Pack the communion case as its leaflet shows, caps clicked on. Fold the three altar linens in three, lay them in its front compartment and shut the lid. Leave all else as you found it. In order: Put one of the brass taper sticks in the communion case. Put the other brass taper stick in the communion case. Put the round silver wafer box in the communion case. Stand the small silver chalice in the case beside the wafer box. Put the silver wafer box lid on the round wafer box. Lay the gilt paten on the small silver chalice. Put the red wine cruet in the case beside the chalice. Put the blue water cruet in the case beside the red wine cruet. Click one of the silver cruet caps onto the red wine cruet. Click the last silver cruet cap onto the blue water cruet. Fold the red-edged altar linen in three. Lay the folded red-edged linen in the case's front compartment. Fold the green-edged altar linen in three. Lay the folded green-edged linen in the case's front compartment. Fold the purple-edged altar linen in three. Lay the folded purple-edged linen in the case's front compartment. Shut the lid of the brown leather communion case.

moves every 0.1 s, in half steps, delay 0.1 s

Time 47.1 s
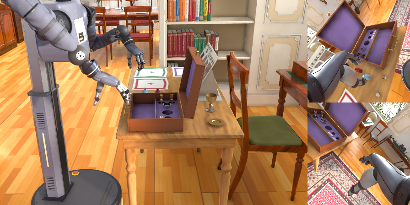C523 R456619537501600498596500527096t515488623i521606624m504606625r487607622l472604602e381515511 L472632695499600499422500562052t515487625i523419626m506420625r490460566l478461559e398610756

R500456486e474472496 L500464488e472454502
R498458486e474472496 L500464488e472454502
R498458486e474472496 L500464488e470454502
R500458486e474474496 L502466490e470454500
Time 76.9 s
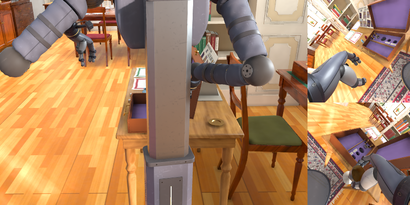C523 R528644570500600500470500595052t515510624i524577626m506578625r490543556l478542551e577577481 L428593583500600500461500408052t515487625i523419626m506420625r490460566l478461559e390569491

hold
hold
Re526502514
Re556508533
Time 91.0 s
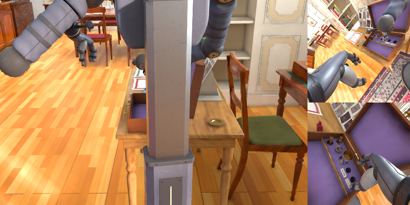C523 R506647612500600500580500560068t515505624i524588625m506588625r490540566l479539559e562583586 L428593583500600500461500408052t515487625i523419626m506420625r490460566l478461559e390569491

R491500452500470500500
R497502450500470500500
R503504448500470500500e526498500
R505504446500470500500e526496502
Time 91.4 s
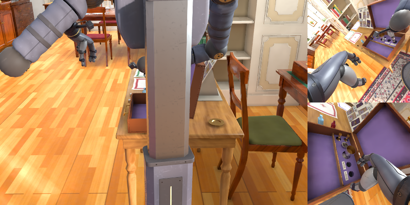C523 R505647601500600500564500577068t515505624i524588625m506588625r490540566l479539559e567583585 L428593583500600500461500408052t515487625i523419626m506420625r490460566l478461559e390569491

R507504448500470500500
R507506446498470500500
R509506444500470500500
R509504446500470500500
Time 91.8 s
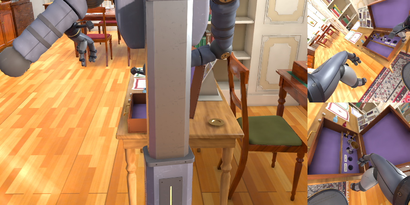C523 R507648589500600500544500590068t515505624i524588625m506588625r490540566l479539559e571583583 L428593583500600500461500408052t515487625i523419626m506420625r490460566l478461559e390569491

R515504448500470500500
R523506452500470500500
R535506454500468502500
R547506457498468502500
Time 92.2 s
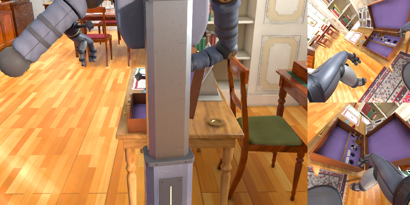C523 R512648578500600500521500598068t515505624i524588625m506588625r490540566l479539559e579582582 L427593583500600500461500408052t515487625i523419626m506420625r490460566l478461559e390569491

R558506461498470500500
R566506463500470500500
R572506467500472500500
R574508473500472500500e582462485
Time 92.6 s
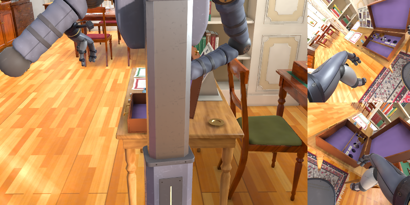C523 R526649570500600500499500600068t515505624i524588625m506588625r490540566l479539559e593577582 L428593583500600500461500408052t515487625i523419626m506420625r490460566l478461559e390569491

R578510481500472500500e596456469
R582510487500472500500e601448457
R586510493500472500500e603438451
R588512499500474500500e595430449
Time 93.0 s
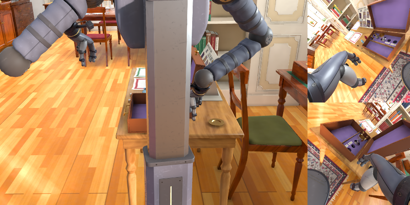C523 R543650567500600500477500597068t515505624i524588625m506588625r490540566l479539559e614566573 L428593583500600500461500408052t515487625i523419626m506420625r490460566l478461559e390569491

R588512499500474500500e585424451
R586510501500474502500e571422455
R586510501500474502500e561424455
R586512503500474500500
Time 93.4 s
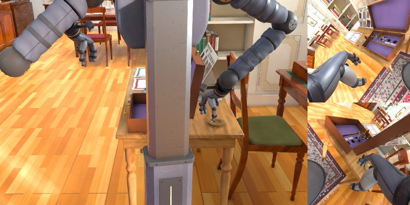C523 R563652567500600500458500591068t515505624i524588625m506588625r490540566l479539559e629551563 L428593583500600500461500408052t515487625i523419626m506420625r490460566l478461559e390569491

R580512511500476500500
R568510521500480500500
R552510537500486500500
R539512554498490500500
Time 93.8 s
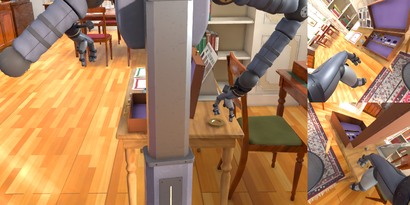C523 R578654571500600500444500583068t515505624i524588625m506588625r490540566l479539559e635540559 L428593583500600500461500408052t515487625i523419626m506420625r490460566l478461559e390569491

R523512570
R511510576500498500500
R503506552
hold
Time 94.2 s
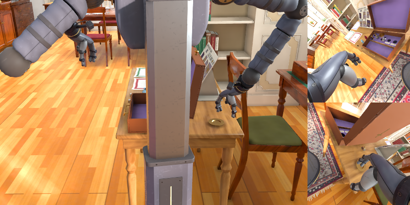C523 R581656585500600499442501581068t515505625i524588625m506588625r490540566l479539559e634539561 L428593583500600500461500408052t515487625i523419626m506420625r490460566l478461559e390569491

R500502500
hold
hold
hold
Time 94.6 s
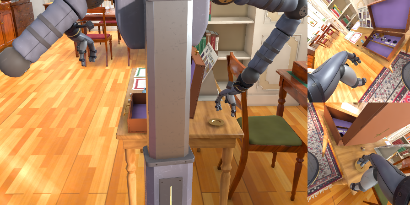C523 R581656585500600500442500582068t515505625i524588625m506588625r490540566l479539559e634539561 L428593583500600500461500408052t515487625i523419626m506420625r490460566l478461559e390569491

R502508538e496496514
R503510576e490500526
R503510592e488504526
R505512588e486506528
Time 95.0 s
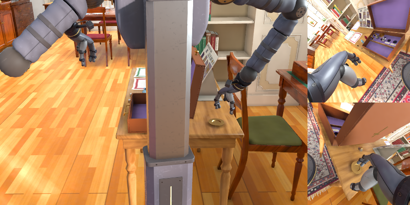C523 R582657599500600500442501582068t515505624i524588625m506588625r490540566l479539559e632541565 L428593583500600500461500408052t515487625i523419626m506420625r490460566l478461559e390569491

R503512584500502502500e484508528
R503510580500502504500
R499510570498504506500
R497512556498508510500
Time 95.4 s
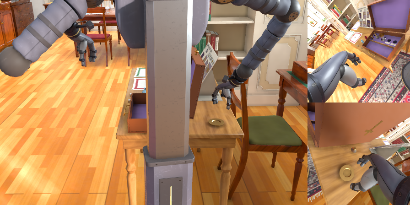C523 R582659616497600498444500583068t515505625i524588625m506588625r490540566l479539559e628545570 L428593583500600500461500408052t515487625i523419626m506420625r490460566l478461559e390569491

R494510538498508510500
R498508518498508508500e500514488
R492506514498506508500e502518480
R486506514498504510500e500534462
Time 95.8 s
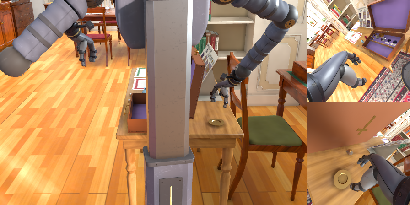C523 R580660622490599497448498586068t515505625i524588625m506588625r490540566l479539559e627551567 L428593583500600500461500408052t515487625i523419626m506420625r490460566l478461559e390569491

R496508512498506510500e499542446
R504510516496512512500e493548444
R498512520494518518500e483552454
R490512524494520522500e478548470
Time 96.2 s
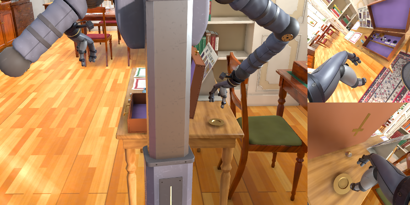C523 R578662625479598494456496590068t515505625i524588625m506588625r490540566l479539559e625563556 L428593583500600500461500408052t515487625i523419626m506420625r490460566l478461559e390569491

R486512526494518524500e474542482
R486512526494518524500
R486514524494518524500
R486514522494518524500
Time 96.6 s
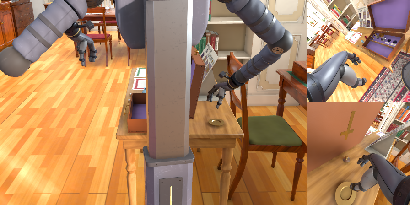C523 R574664630461592494470494595068t515505624i524588625m506588625r490540566l479539559e618572553 L428593583500600500461500408052t515487625i523419626m506420625r490460566l478461559e390569491

R486514522492518524500
R484514524492518522500
R484514524494518522500
R486514520494518522500
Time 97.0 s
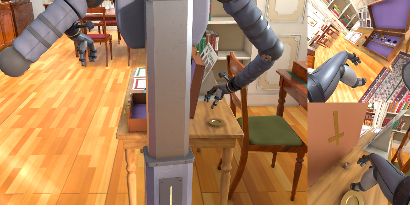C523 R570666635444583496484495599068t515505625i524588625m506588625r490540566l479539559e610579554 L428593583500600500461500408052t515487625i523419626m506420625r490460566l478461559e390569491

R486514518494516520500
R490512516494512516500
R492510512496510512500
R494506510498508508500
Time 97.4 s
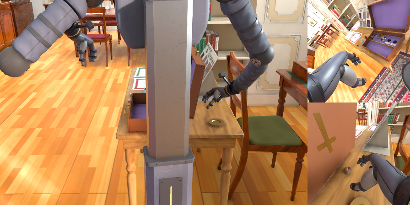C523 R567668639434575499495497600068t515505625i524588625m506588625r490540566l479539559e604583556 L428593583500600500461500408052t515487625i523419626m506420625r490460566l478461559e390569491

R496504506498504504500
R500504502500502502500
hold
R500504500
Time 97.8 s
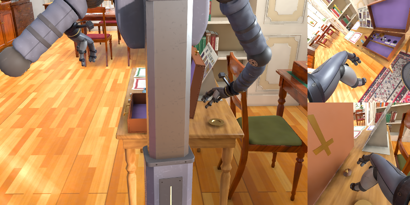C523 R567668640432573500497498600068t515505625i524588625m506588625r490540566l479539559e602584556 L428593583500600500461500408052t515487625i523419626m506420625r490460566l478461559e390569491

hold
Ri499501500
Rt500499500i499503501m500496499
Rt500494500i497508501m499482492
Rt500488500i494513500m499461472
Rt500485499i493513498m500462456
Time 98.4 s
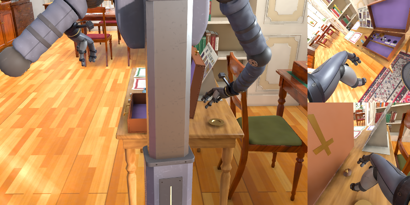C523 R567668640432573500497497600068t515501625i522595626m505574620r490540566l479539559e602584557 L428593583500600500461500408052t515487625i523419626m506420625r490460566l478461559e390569491

Rt500489498
Rm501494479
Rm501498493
Ri499501500m501500496
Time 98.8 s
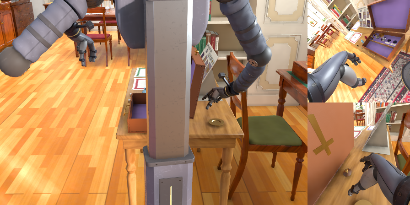C523 R567668640432573500497497600071t515488623i516605624m506543577r490540566l479539559e602584557 L428593583500600500461500408052t515487625i523419626m506420625r490460566l478461559e390569491

Rt500508502i499497501
R500504500t500517501i499489501
R498506502i500488501
R494506504t500511500i500488500
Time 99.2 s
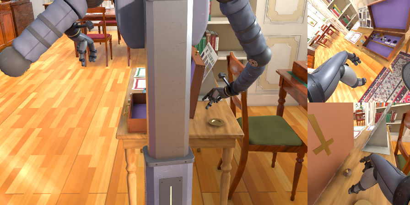C523 R567668640432573500497498600055t515500625i515596626m506543575r490540566l479539559e602584557 L428593583500600500461500408052t515487625i523419626m506420625r490460566l478461559e390569491

R490508504t500512500i500489500
R488510504t500514500i500488500
R484512506t500512500i500488500
R482512508t500510500i500488500
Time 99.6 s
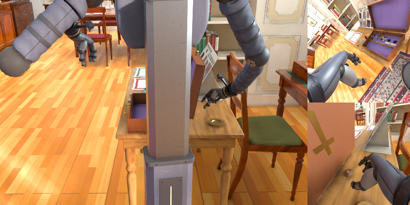C523 R564669641432573500497498600032t515515624i515581626m506543575r490540566l479539559e600585558 L428593583500600500461500408052t515487625i523419626m506420625r490460566l478461559e390569491

R480512510t500499500i500498500m500500499
R480514510t501506499i501493499m500500498r500500499l500500499
R480514508t500503500i500496500m499500500r500499500l501500500
R480514508m500500501r500500501
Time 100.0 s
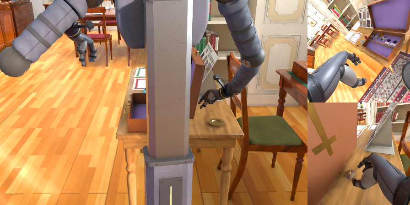C523 R560671642432573500497498600021t515522624i516572625m506543573r490540566l479539559e596587561 L428593583500600500461500408052t515487625i523419626m506420625r490460566l478461559e390569491

R480514508t500504499i500496499m500500501r499500500
R480516506t500501500i500499500r500501500
R482516506t500499500
R482518506
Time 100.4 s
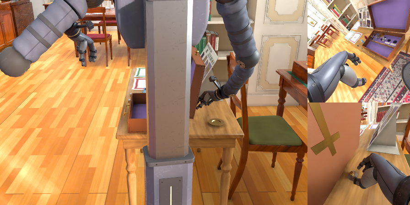C523 R555674644432573500497497600016t515525624i515569625m506543574r490540566l479539559e591588563 L428593583500600500461500408052t515487625i523419626m506420625r490460566l478461559e390569491

R484520504
R484520502
R486518500r500499500
R488516500
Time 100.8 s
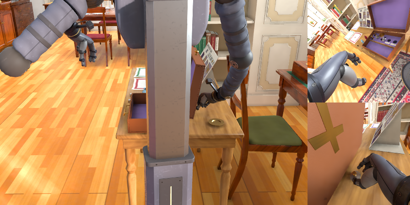C523 R552677644432573500497497600018t515523624i515570626m506543574r490541566l479539559e585589566 L428593583500600500461500408052t515487625i523419626m506420625r490460566l478461559e390569491

R492514500
R494512500
R498510502
hold
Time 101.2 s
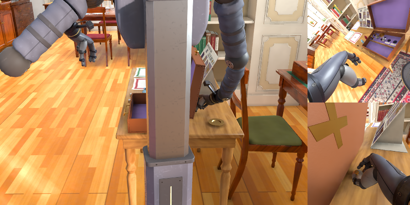C523 R550679644432573500497497600018t515523624i515570626m506543574r490540566l479539559e583590567 L428593583500600500461500408052t515487625i523419626m506420625r490460566l478461559e390569491

hold
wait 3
R502506502
hold
hold
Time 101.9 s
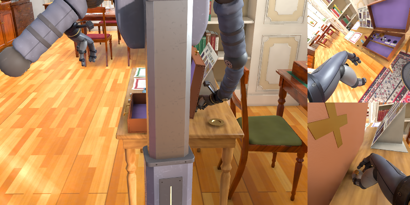C523 R550680644432573500497497600018t515523624i515570626m506543574r490540566l479539559e582589568 L428593583500600500461500408052t515487625i523419626m506420625r490460566l478461559e390569491

hold
Rt500504500i500495500
hold
Rt500504500i500495500
Rt500504500i500495500
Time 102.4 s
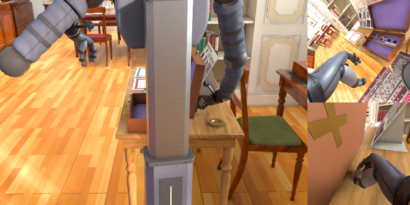C523 R550680644432573500497497600012t515527624i516566626m506543574r490540566l479539559e582589568 L428593583500600500461500408052t515487625i523419626m506420625r490460566l478461559e390569491

Ri500495500
Rt500504500i500494500
Rt500504500i501494500
Ri501494500
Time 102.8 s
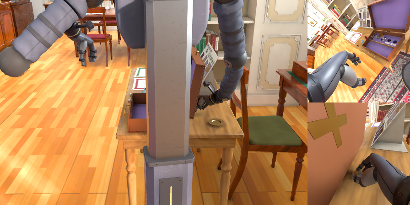C523 R550680644432573500497497600005t515531624i516559626m506543574r490540566l479539559e582589568 L428593583500600500461500408052t515487625i523419626m506420625r490460566l478461559e390569491

Rt499500500i500497499
Rt500505499i501494498m500500499r500501499l500500499
Rt501510497i502490496m500500497r500500497l500500498
Rt501512496i502489496l500500497
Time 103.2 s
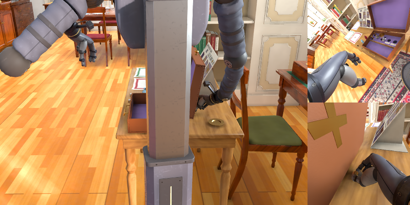C523 R550680644432573500497497600004t515531624i516557626m506543573r490540565l479539558e582589568 L428593583500600500461500408052t515487625i523419626m506420625r490460566l478461559e390569491

Rm500500497r500500497
Rt501512496i501489496m500500497r500500497l501501497
Rt501512497m500500497r500500497
Rm500500497r500500497l501501498
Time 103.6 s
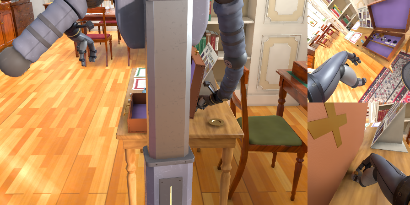C523 R550680644432573500497497600003t515532624i516557625m506544569r491540561l479540555e582589568 L428593583500600500461500408052t515487625i523419626m506420625r490460566l478461559e390569491

Rm500500497r500500497l500500498
hold
Rm500500497r499501498l500500498
R502506500
R504506500
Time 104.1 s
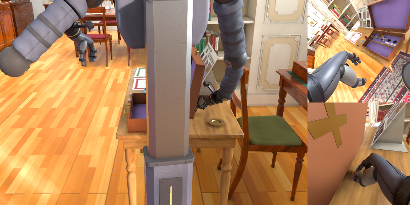C523 R550680644432573500497497600003t515532624i516557625m506544565r490541558l479540552e582589568 L428593583500600500461500408052t515487625i523419626m506420625r490460566l478461559e390569491

R508504500m500501498r500501499l500501499
R512504500
R516506498
R522504498r500501499l500501500
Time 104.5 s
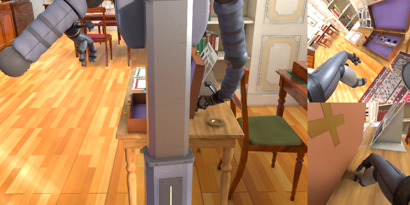C523 R552680644432573500497497600004t515532624i516557625m507545563r490541557l479541551e583589568 L428593583500600500461500408052t515487625i523419626m506420625r490460566l478461559e390569491

R526504496
R530506496
R530504496
R530504496
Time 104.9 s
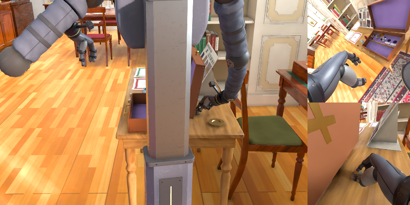C523 R558680643432573500497497600004t515532624i516557625m507545563r490542556l478542551e585588568 L428593583500600500461500408052t515487625i523419626m506420625r490460566l478461559e390569491

R530504494
R528504496
R524506496
R520504498
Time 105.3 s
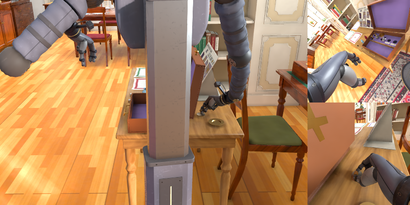C523 R564680641432573500497497600004t515532624i516557625m507545563r490542556l478542551e586588569 L428593583500600500461500408052t515487625i523419626m506420625r490460566l478461559e390569491

R516504500
R510504502
R504506502
hold
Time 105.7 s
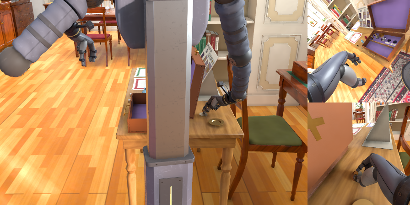C523 R566679641432573500497497600004t515532624i516557625m507545563r490542556l478542551e587587569 L428593583500600500461500408052t515487625i523419626m506420625r490460566l478461559e390569491

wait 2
Rt501507498i501494498
Rt500501500i500499500
Rt500499500i500501500
Rt500497500i500502500
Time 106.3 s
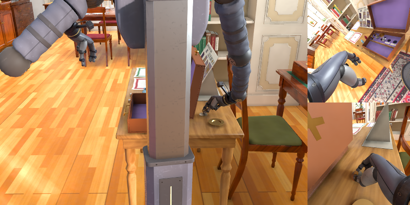C523 R566679641432573500497497600005t515531624i516558626m507545563r490542556l478542551e587587569 L428593583500600500461500408052t515487625i523419626m506420625r490460566l478461559e390569491

Rt500496500i500503500
Rt500493500i499509500m500500502r500499502l500499501
Rt500495500i499509500m500498504r500500504l501498503
Rt500498500m500497505r500499503l501498505
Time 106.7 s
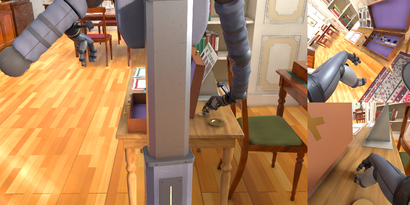C523 R566679641432573500497497600014t515525624i515565626m507545564r490541557l478541552e587587569 L428593583500600500461500408052t515487625i523419626m506420625r490460566l478461559e390569491

Rm500498505r500499506l500500504
Rm500499504l500500502
Rm500502504r500500504l500500502
Rm500502504r500500502
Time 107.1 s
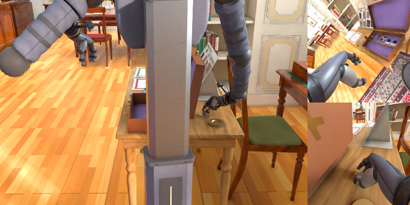C523 R566679641432573500497497600016t515524624i515569626m507542570r490540564l478540556e587587569 L428593583500600500461500408052t515487625i523419626m506420625r490460566l478461559e390569491

Rr500500502l500500502
hold
hold
R502504502500498500500l501500501
R502504502500498498500
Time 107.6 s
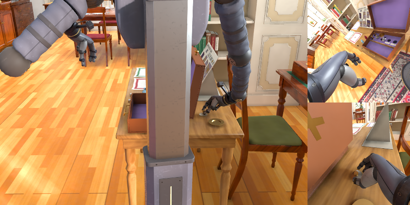C523 R566679641432573500497497600017t515524624i515569626m507544574r490540566l478540559e587587569 L428593583500600500461500408052t515487625i523419626m506420625r490460566l478461559e390569491

R500506502502496494500l500499501
R500506500502492490500
R498502502504490488500
R498502502506488486500
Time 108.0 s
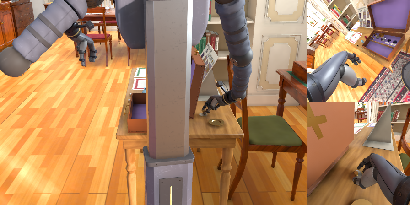C523 R566679641436577498492497600017t515524624i515569626m507544574r490540566l478539560e590587567 L428593583500600500461500408052t515487625i523419626m506420625r490460566l478461559e390569491

R498504502506486484500
R498504502506484482500
R498502502506484480500
R498502502506484482500
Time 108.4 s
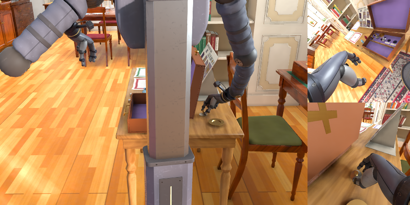C523 R566680641447585495481494598017t515524624i515569626m507544574r490540566l478539560e593586566 L428593583500600500461500408052t515487625i523419626m506420625r490460566l478461559e390569491

R498502500506484482500
R498502500508486482500
R496502500508486482500
R496502500506484480500
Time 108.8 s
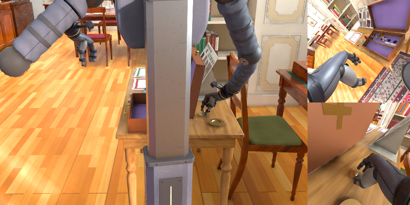C523 R566680640460592494469493595017t515524624i515569626m507544574r490540566l478539560e597584565 L428593583500600500461500408052t515487625i523419626m506420625r490460566l478461559e390569491

R496500502506484482500
R498502502506484482500
R496502500506484482500
R496502500506484482500e518486504
